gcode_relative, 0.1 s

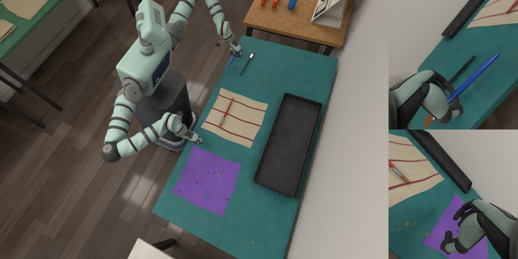R 461 -266 93, 0 0 -100, 100 0 0, 17, tips 14 19 91, 14 60 92, 5 37 63. L 424 390 39, 0 0 -100, -100 3 0, 3, tips 15 -27 90, 15 -47 91, 5 -38 52. Base. Camera 732 -574 1117, -27 33 -91, 89 45 -10

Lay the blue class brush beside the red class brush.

T2 G91 G1 X3.2 Y-17.6 Z9.6 A0.0 B0.0 C0.0 S0.0
